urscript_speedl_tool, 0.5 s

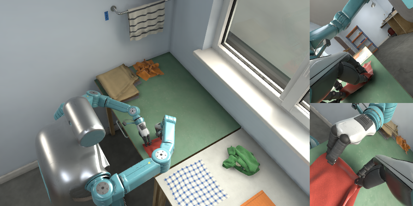R 83 1388 834, 14 96 -26, -48 29 83, 0, tips 16 37 125, 22 52 126, 4 51 125. L -4 1388 780, 26 88 -41, -47 48 74, 0, tips 14 -37 125, 23 -50 126, 4 -53 126. Base. Camera 2218, 3 78 62, 100 -3 0

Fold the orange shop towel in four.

speedl(in_tool([0.000, -0.002, -0.007, 0.00, 0.00, 0.00]), a=5) # right
rq_move(107) # right
set_thumb([-0.002, -0.066, 0.006]) # right
set_index([-0.001, 0.066, 0.001]) # right
set_middle([0.000, 0.054, 0.002]) # right
speedl(in_tool([0.001, -0.004, -0.006, 0.00, 0.00, 0.00]), a=5) # left
rq_move(104) # left
set_thumb([-0.003, 0.070, 0.005]) # left
set_index([0.000, -0.068, 0.002]) # left
set_middle([0.000, -0.053, 0.001]) # left
set_base([0.000, 0.000, 0.000])
